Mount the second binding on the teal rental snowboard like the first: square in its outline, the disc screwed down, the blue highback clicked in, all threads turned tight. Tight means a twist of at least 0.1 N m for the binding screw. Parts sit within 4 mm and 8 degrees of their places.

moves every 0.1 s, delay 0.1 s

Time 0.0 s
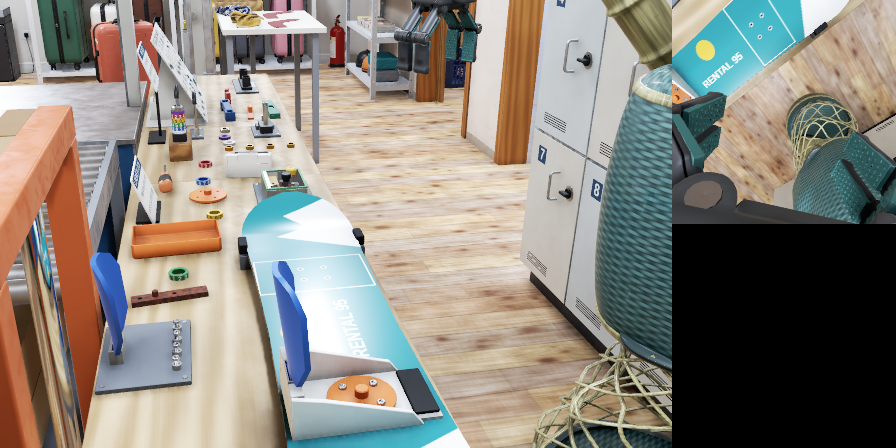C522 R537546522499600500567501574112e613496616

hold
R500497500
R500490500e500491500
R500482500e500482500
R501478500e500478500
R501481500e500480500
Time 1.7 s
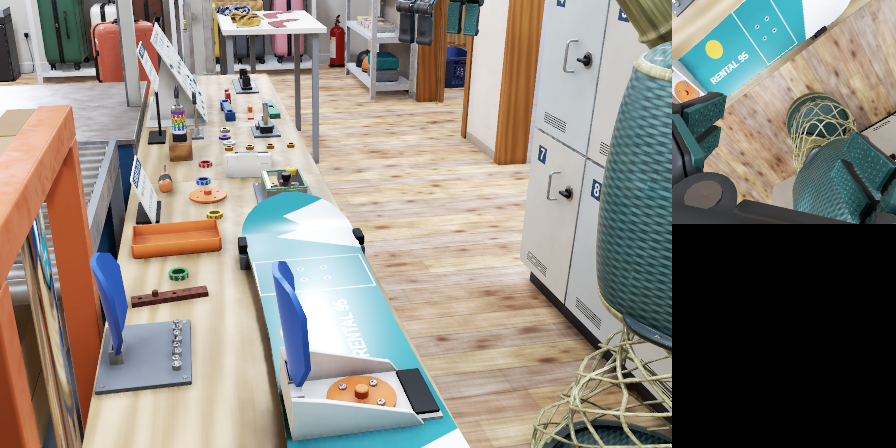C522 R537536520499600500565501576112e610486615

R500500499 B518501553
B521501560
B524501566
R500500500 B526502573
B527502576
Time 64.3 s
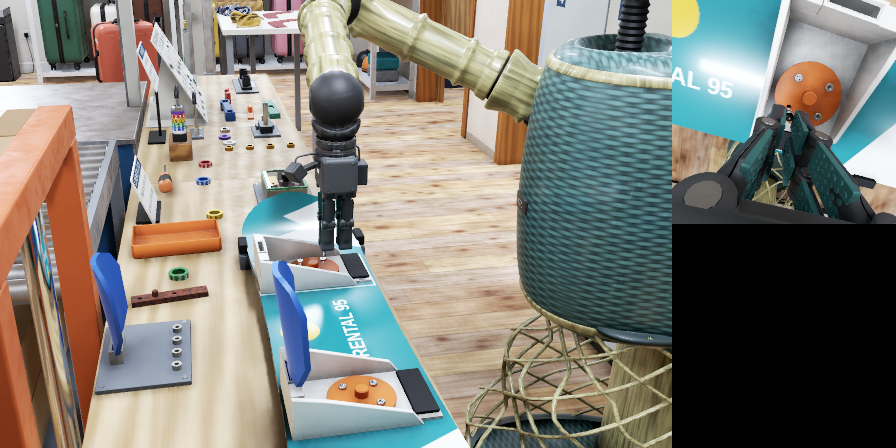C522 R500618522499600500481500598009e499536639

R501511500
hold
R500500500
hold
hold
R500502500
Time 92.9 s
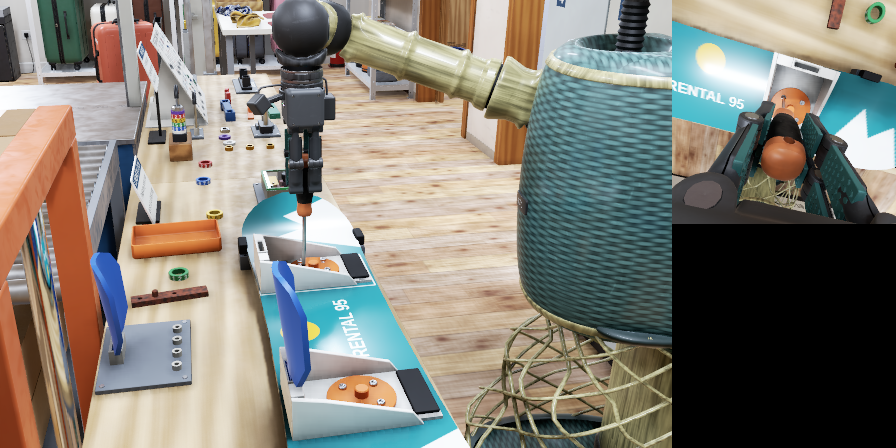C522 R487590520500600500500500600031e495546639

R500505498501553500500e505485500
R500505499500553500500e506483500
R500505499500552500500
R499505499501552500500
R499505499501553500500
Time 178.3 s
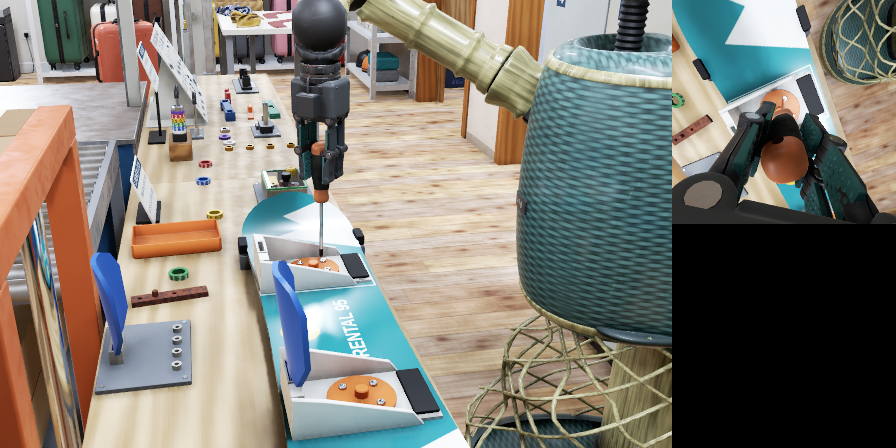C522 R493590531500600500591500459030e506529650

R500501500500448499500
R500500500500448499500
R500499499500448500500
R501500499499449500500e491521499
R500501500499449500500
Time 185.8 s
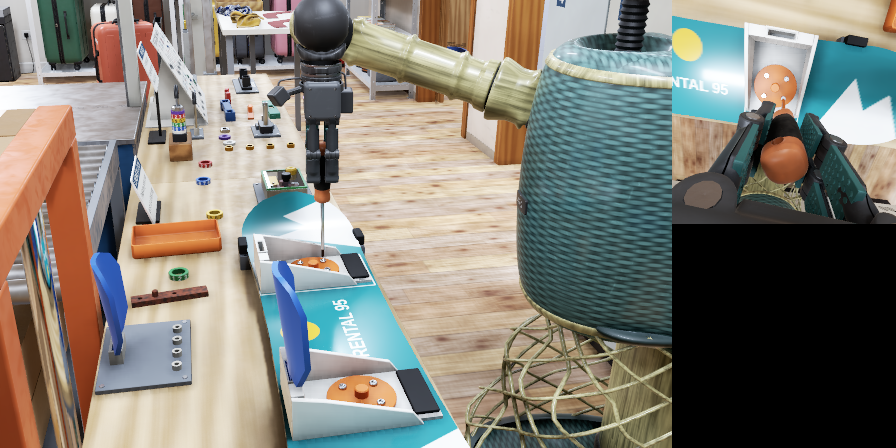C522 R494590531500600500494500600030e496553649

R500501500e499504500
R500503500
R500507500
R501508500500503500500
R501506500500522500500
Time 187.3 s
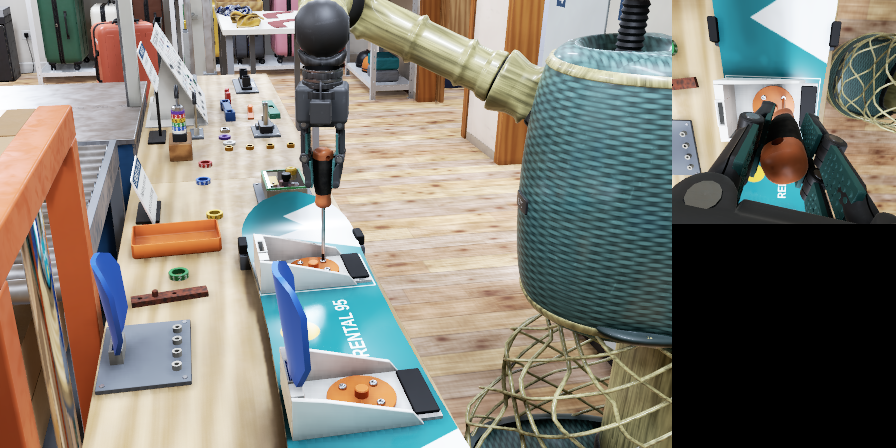C522 R494592531500600499599500483030e502538651

R500505499501553500500e509479497
R500505500501552500500e510479497
R500505500501553500500e511478497
R500505500501553500500e511478496
R500505500501553499500
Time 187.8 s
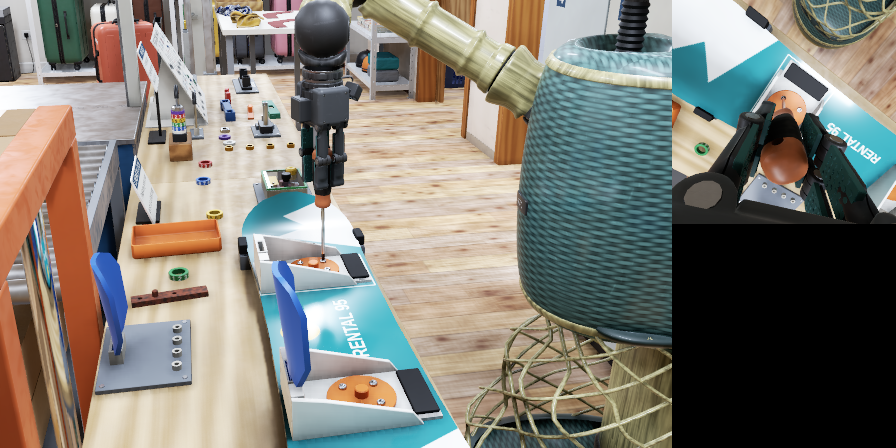C522 R494592531499600499531500405030e509524649

R500505500501553499500
R500505500501552499500
R500505499501552500500e513477492
R500505500501553500500e513477491
R500505500501553500500
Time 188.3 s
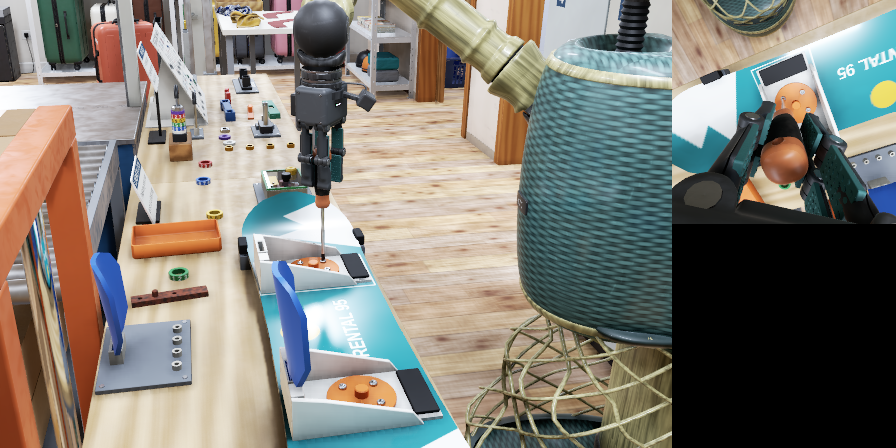C522 R494592531500600500438500422030e517510646

R500505500500553500500
R500505500501553500500
R500505500501550500500e518476486
R500505500501531500500e510486491
R500505500500512500500e503495495
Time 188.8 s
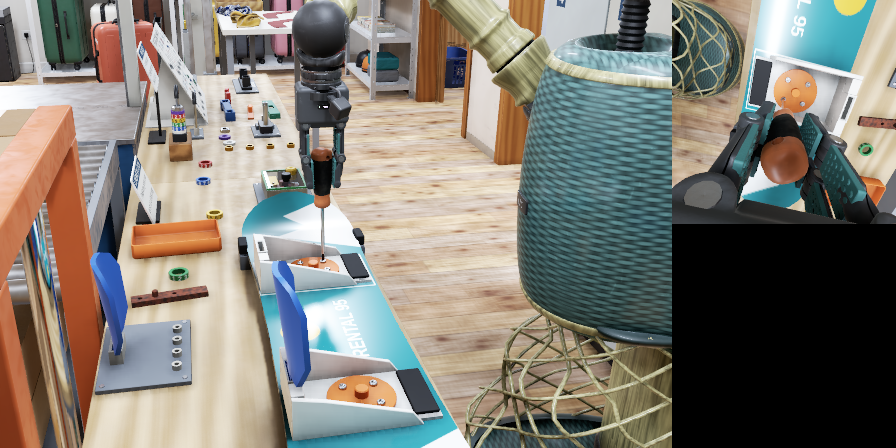C522 R494592531499600500400499494030e526497640

hold
hold
R500499500500497499500
R500494500500490499500
R500494500500473500500
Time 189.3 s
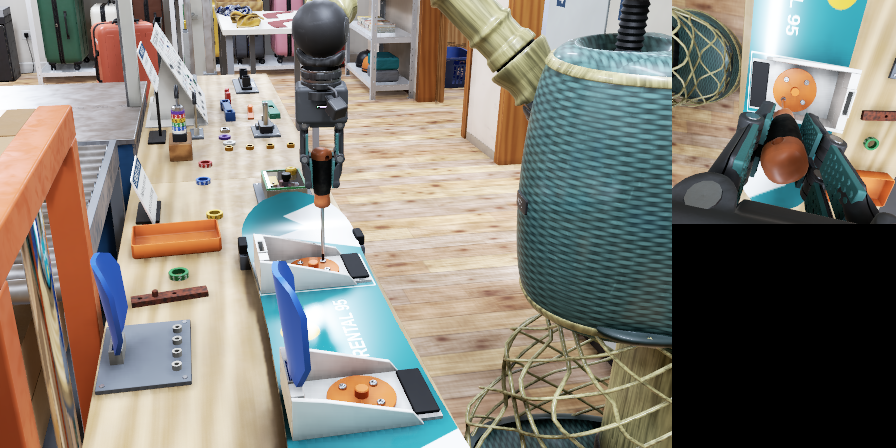C522 R494592531500600500400500492030e526497640

R501497500500457500500
R501500500500450499500
R500500500500449499500e480529512
R500499500499448500500
R500500500499448500500
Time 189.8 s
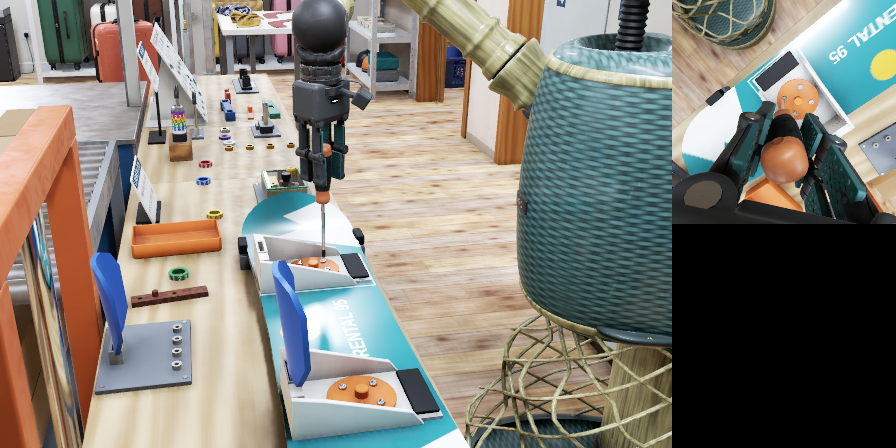C522 R494590531500600500447500415030e516511647

R501500500500449500500
R501500499500449500500e484526505
R500500499500448500500
R500500500500448499500
R501500500500448499500
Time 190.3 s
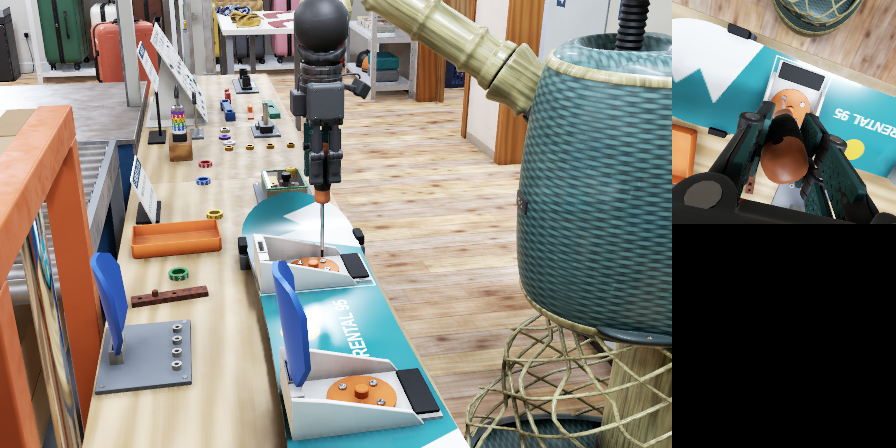C522 R494590531500600500541500409030e508524650

R501500500499449500500e488525503
R501500500499449500500
R500500500500449500500
R501499500500448499500e490522499
R501500499500452499500
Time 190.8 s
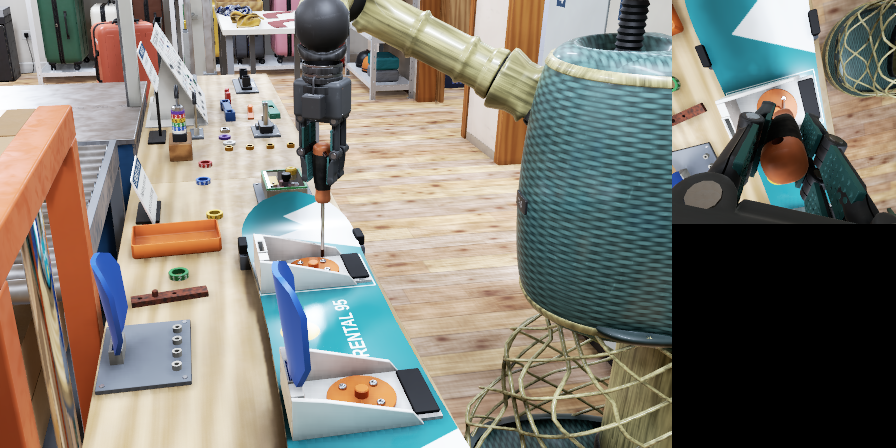C522 R494590531500600500599500483030e502537651

R499500500500470500500
R500500500500489500500
hold
hold
R501501500
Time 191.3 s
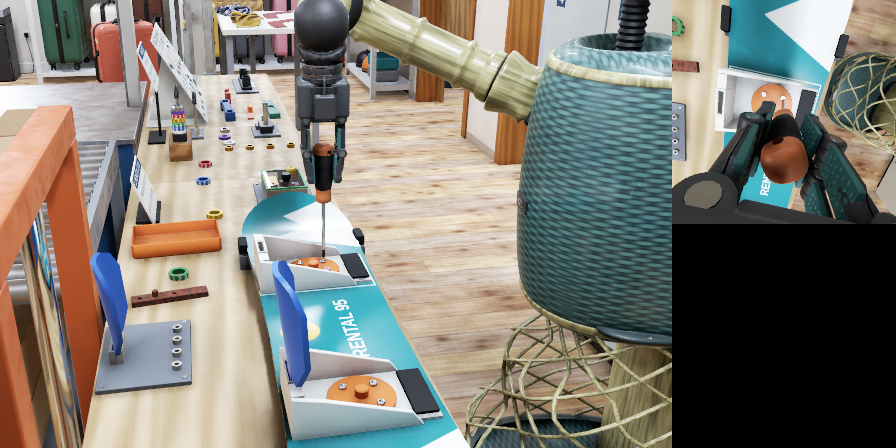C522 R494590531500600500600500510030e501540651

R502503499
R501507499
R500509500500503500500
R500507500500519500500e501498500
R500508499501537500500e504491499
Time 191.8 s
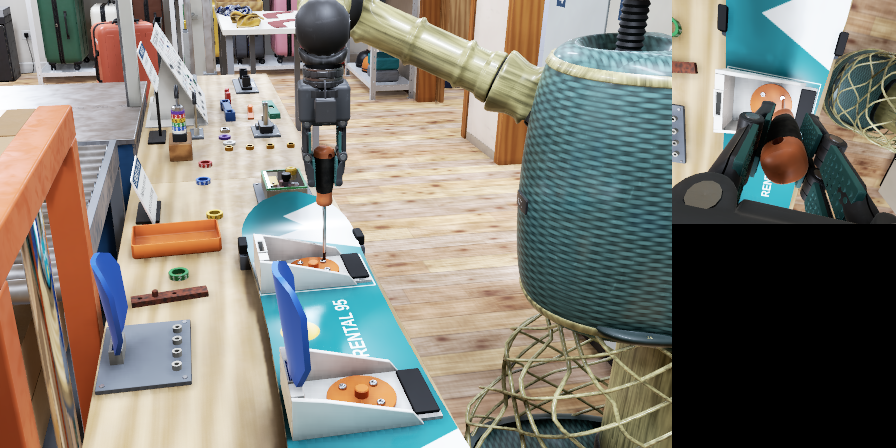C522 R495591531500600499600500498030e501539651

R499508499501545500500e506486498
R499508499501547500500e507484499
R499508499501547501500e507483499
R499508499501547501500e508482499
R499508500501547501500e509481498
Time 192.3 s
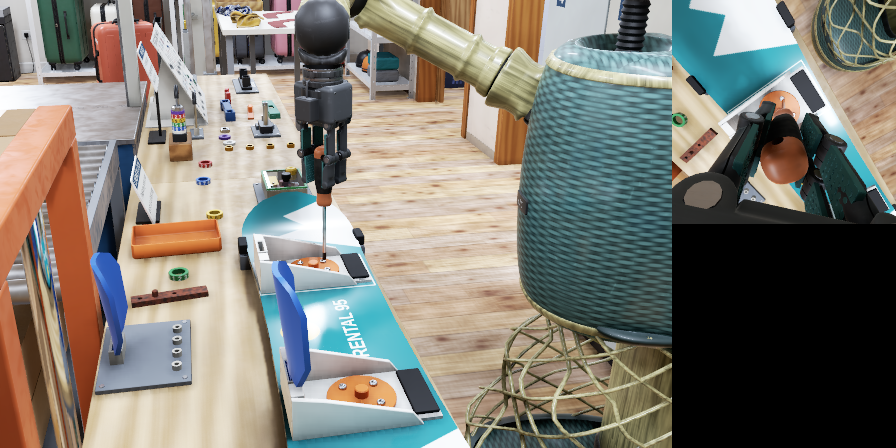C522 R495591531500600500564500423030e506529650

R499508500501547500500e509482498
R499508500501547500500e509481497
R500506499500544500500e509482497
R500505499500527500500
hold
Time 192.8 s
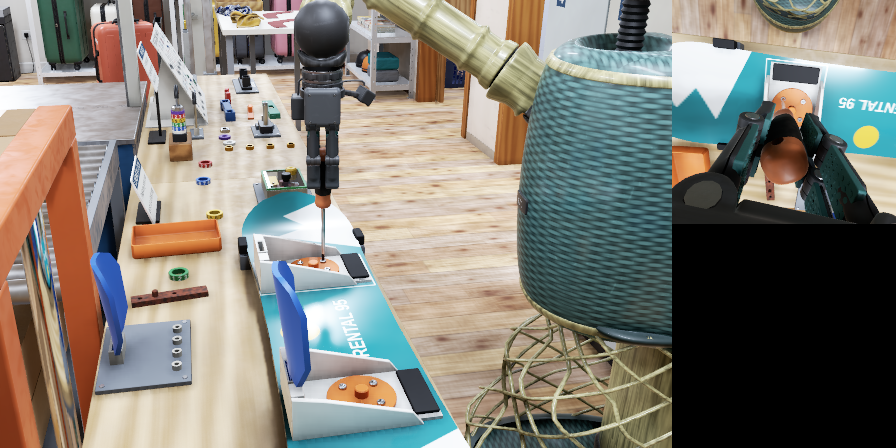C522 R494592531500600500495500400030e510520648

hold
R500505500500502500500
hold
hold
R500499500500497499500
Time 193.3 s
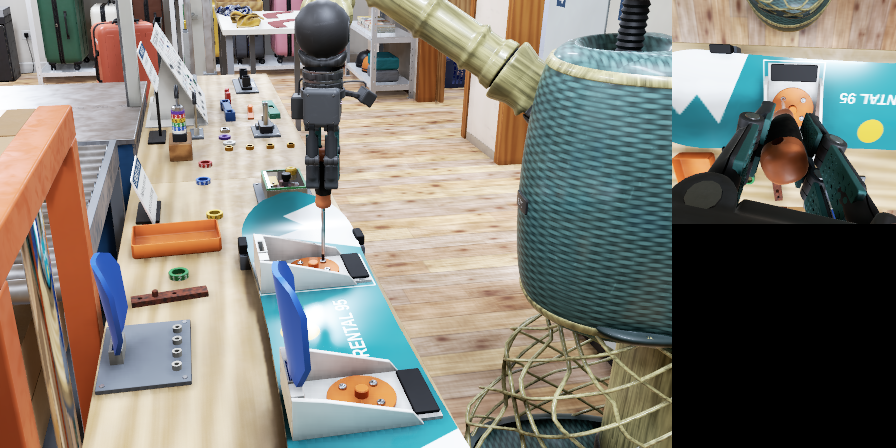C522 R494592531500600500493500400030e511519648

R500494500500490499500
R500493500500473500500
R501496500500457500500
R500500500500450500500e487525503
R500500500499448499500
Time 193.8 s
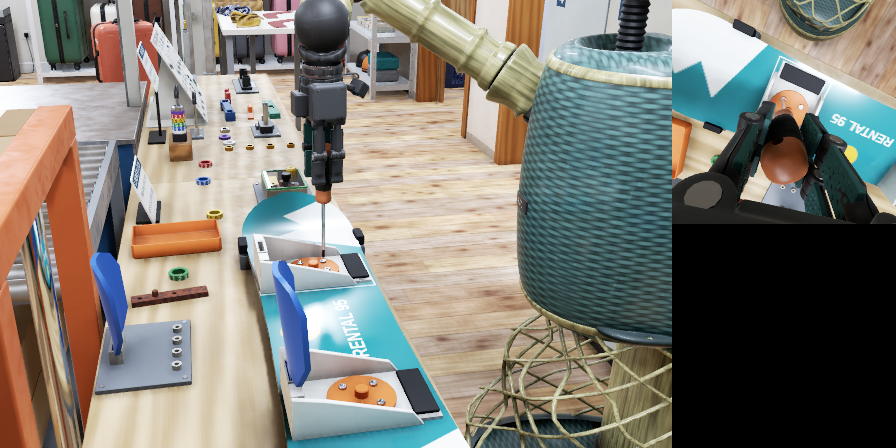C522 R494590531500600500540500408030e509523649

R500500500500448499500
R500499500500449500500
R500500500500448500500e490523501
R500500500499448500500
R500500500500449500500
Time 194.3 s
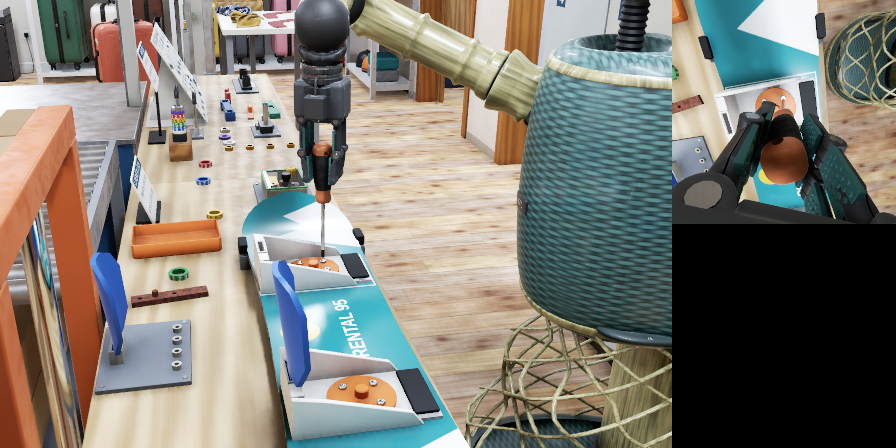C522 R494590531500600500600500492030e502539651

R501499500500449500500e491521499
R501500500500448499500
R499501501500448499500
R500500500500448500500
R501499500500449500500e493520497
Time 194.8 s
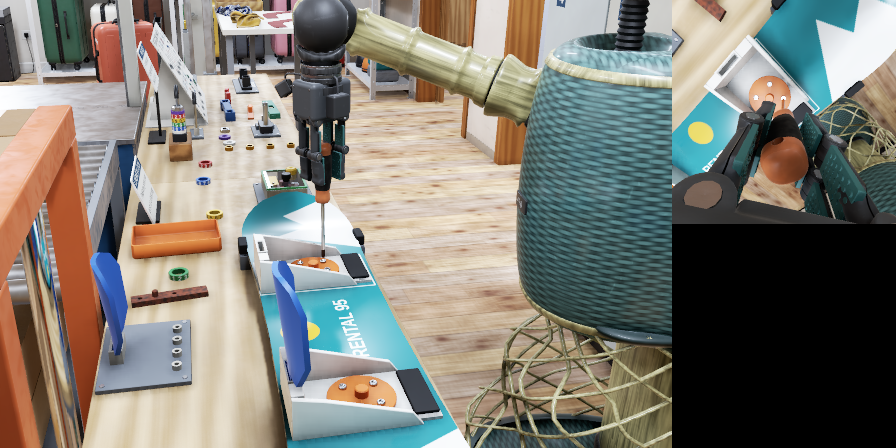C522 R494590531500600500562500579030e498549650

R500499500500448500500
R499501500500452500500
R501500500500470500500
hold
R500500500500498500500
